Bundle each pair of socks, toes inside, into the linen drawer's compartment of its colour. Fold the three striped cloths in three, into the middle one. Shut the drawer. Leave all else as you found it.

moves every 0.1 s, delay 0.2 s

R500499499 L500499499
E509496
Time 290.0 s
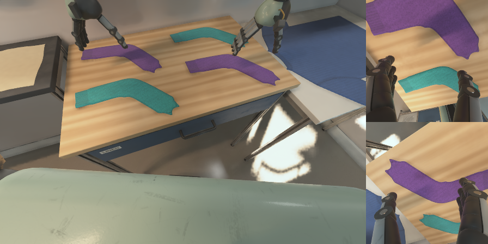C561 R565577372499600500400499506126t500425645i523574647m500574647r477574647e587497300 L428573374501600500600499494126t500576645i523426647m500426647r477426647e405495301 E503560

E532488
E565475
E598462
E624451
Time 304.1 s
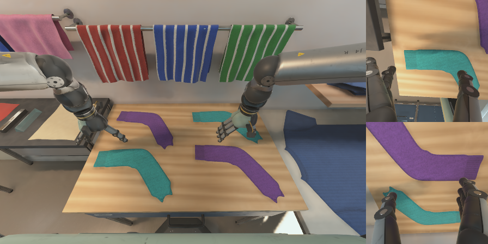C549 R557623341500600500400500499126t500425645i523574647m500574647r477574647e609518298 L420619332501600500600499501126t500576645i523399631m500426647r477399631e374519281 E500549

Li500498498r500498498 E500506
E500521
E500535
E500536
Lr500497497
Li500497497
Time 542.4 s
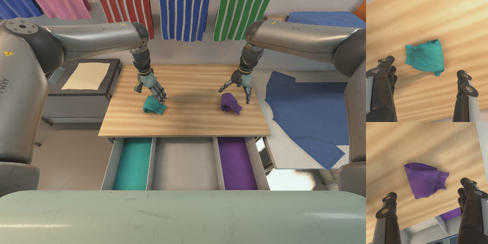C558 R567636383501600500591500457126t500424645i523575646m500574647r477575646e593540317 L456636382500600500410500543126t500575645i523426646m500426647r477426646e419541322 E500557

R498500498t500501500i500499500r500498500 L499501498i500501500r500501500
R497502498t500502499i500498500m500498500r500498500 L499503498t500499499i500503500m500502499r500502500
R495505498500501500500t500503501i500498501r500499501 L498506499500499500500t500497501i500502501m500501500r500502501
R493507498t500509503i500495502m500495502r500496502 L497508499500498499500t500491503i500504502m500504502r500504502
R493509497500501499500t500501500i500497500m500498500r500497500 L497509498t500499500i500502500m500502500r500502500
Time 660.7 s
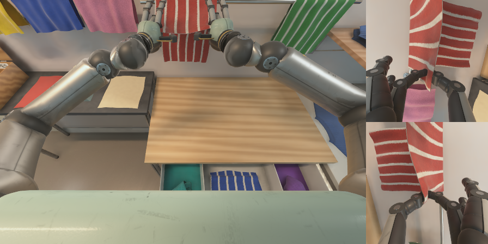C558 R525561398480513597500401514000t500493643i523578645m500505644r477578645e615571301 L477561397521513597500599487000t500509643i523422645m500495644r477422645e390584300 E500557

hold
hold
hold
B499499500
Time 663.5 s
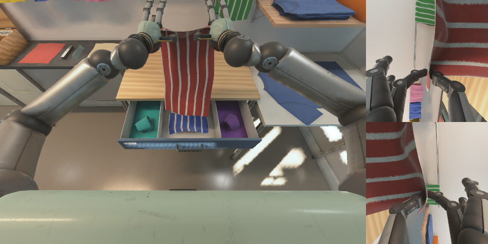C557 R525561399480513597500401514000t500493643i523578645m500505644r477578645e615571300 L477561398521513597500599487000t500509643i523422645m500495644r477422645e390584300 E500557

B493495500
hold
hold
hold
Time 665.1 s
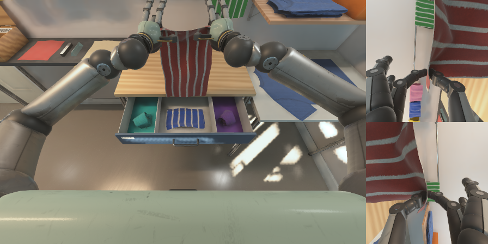C558 R525561398480513597500401514000t500493643i523578645m500505644r477578645e615571301 L477561397521513597500599487000t500509643i523422645m500495644r477422645e390584300 E500557

hold
hold
hold
hold
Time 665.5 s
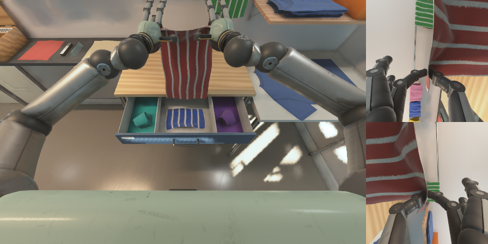C558 R525561398480513597500401514000t500493643i523578645m500505644r477578645e615571301 L477562397521513597500599487000t500509643i523422645m500495644r477422645e390584300 E500557

hold
hold
hold
hold
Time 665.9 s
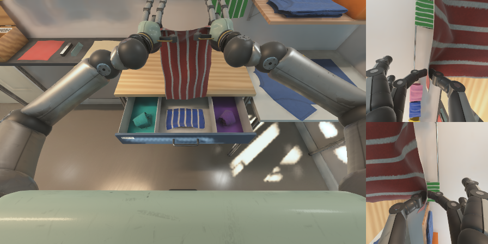C558 R525561398480513597500401514000t500493643i523578645m500505644r477578645e615571301 L477562397521513597500599487000t500509643i523422645m500495644r477422645e390584300 E500557

hold
hold
hold
hold
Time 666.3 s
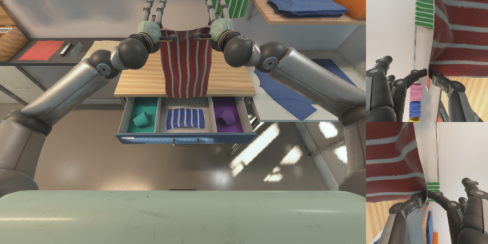C558 R525561398480513597500401514000t500493643i523578645m500505644r477578645e615571301 L477562397521513597500599487000t500509643i523422645m500495644r477422645e390584300 E500557

hold
hold
hold
hold
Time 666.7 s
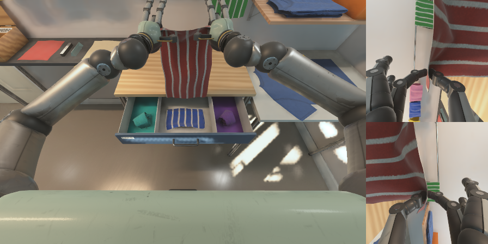C558 R525561398480513597500401514000t500493643i523578645m500505644r477578645e615571301 L477562397521513597500599487000t500509643i523422645m500495644r477422645e390584300 E500557

hold
hold
hold
hold
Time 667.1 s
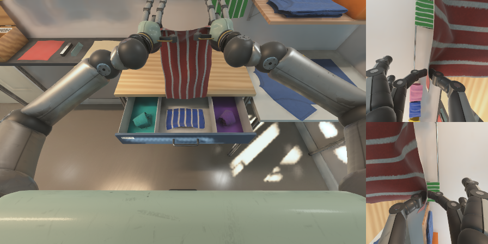C558 R525561398480513597500401514000t500493643i523578645m500505644r477578645e615571301 L477562397521513597500599487000t500509643i523422645m500495644r477422645e390584300 E500557

hold
hold
hold
hold
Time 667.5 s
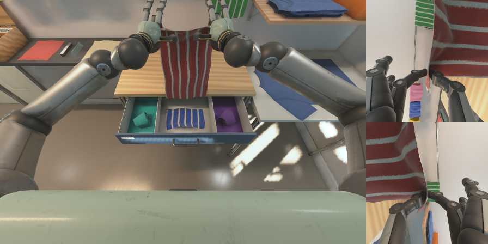C558 R525561398480513597500401514000t500493643i523578645m500505644r477578645e615571301 L477562397521513597500599487000t500509643i523422645m500495644r477422645e390584300 E500557

hold
hold
R502504496 L500503497
R504509494 L500508496
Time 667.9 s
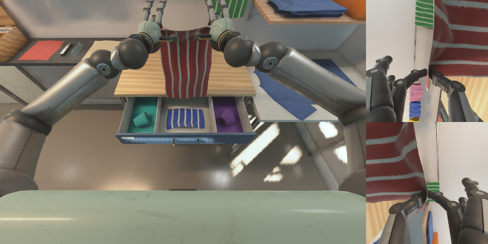C558 R525561398480513597500401514000t500493643i523578645m500505644r477578645e615571301 L477562397521513597500599487000t500509643i523422645m500495644r477422645e390584300 E500557

R504512495499500500500 L500512497499500500500
R501514498498500500500 L500514498498500500500
R499515499 L500515499
R499516498498500500500 L500515499498499500500
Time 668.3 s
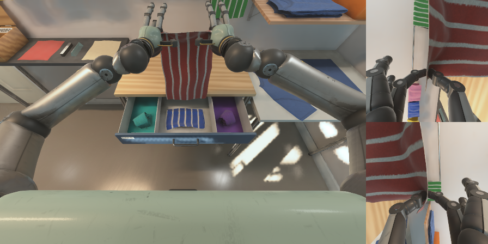C558 R526566397480515597500401515000t500493643i523578645m500505644r477578645e616572299 L477567397521515597500599485000t500509643i523422645m500495644r477422645e389585299 E500557

R500516498 L499515499
R501515498498500500500 L500514498498500500500
R501515498 L500514498
R500515498498500500500e499501500 L500514498498500500500
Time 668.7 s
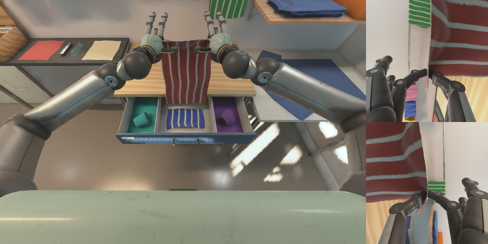C558 R526574397480518596500402518000t500493643i523578645m500505644r477578645e616574298 L477573397521517596500598482000t500509643i523422645m500495644r477422645e389586298 E500557

R500514498 L500515499
R499515498498500499500 L500515499498500500500e499501499
R500515498498500500500 L499515498498500500500
R500513497498500500500 L500513497498500500500
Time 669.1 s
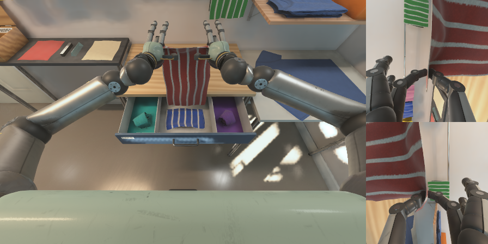C558 R526581396480520596500402521000t500493642i523578645m500505644r477578645e617575297 L477580396521520596500598480000t500509643i523422645m500495644r477422645e388587297 E500557

R500512492498500500500 L500512493498500500500
R500510488498500500500 L500509489498500500500
R500509487498500500500 L500509487498500500500
R500508487498500500500 L500509486497500500500
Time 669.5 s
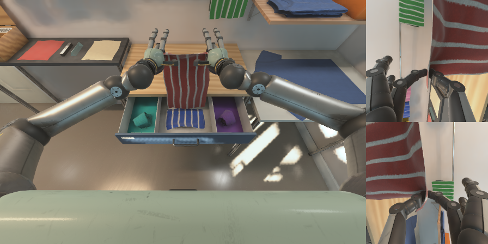C558 R526586394480523595500403524000t500493642i523578645m500505644r477578645e617577295 L477586394521523595500597476000t500509643i523422645m500495644r477422645e387589295 E500557

R499509487497500500500 L500509487
R500510487497500500500 L500509487498500500500
R500511486497500500500 L500512485497500500500
R500513483497500500500e503500496 L500513483496500500500
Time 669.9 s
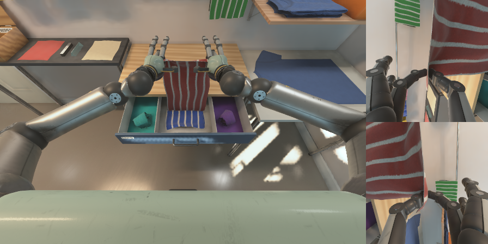C558 R526590389480526594500404527000t500493642i523578645m500505644r477578645e618578294 L477590390521526594500596474000t500509643i523422645m500495644r477422645e386590294 E500557

R500514482497500500500 L500513482497500500500
R500513482497500500500 L499514482497500500500
R499514482496500500500 L500514482496500500500e495501494
R500514482496500500500 L500513482496500500500e496500495
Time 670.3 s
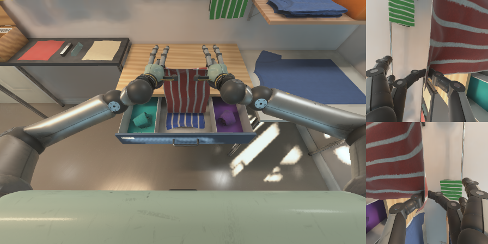C558 R526597382480531593500405532000t500493642i523578645m500505644r477578645e621579291 L477597382521531593500595468000t500509643i523422645m500496643r477422645e384592289 E500557

R500514482497500500500 L500514482497500500500e497502495
R500514482497500500500 L500515482497500500500
R500514482497500500500 L500514482497500500500
R500514482497500499500 L500513482496500500500
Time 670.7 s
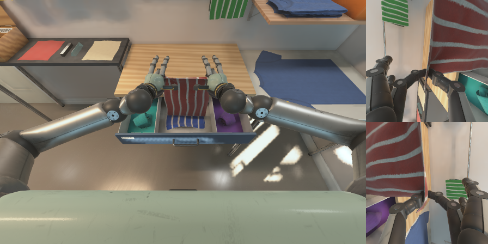C558 R526603374479536591500407537000t500493642i523578645m500505644r477578645e622581288 L477603374521536591500593463000t500509643i523422645m500496643r477422645e382592287 E500557

R500514482496500500500 L500514481496500500500
R500514482496500500500 L500514482497500500500
R500514482497500500500 L501514482497500500500
R499514482497500500500 L500514482497500500500
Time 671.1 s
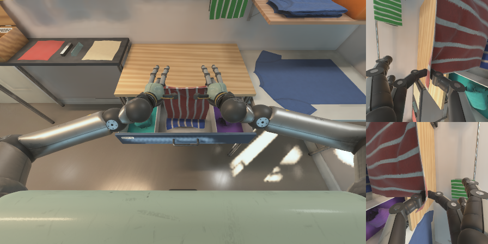C558 R526610367480541589500409542000t500493642i523578645m500505644r477578645e623583286 L477610367521541589500591458000t500508643i523422645m500496643r477422645e380593284 E500557

R499514482497500500500e501500498 L500514482496500501500
R500513483497500500500 L500513483
R500507490498500500500 L500508489498500500500
R500503496
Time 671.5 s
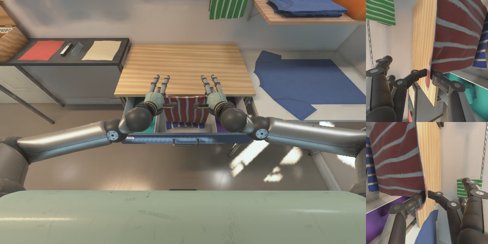C558 R526616360479545587500411546000t500493642i523578645m500505644r477578645e624583284 L477616360521545587500589454000t500508643i523422645m500496643r477422645e380592284 E500557

hold
hold
R499500498
hold
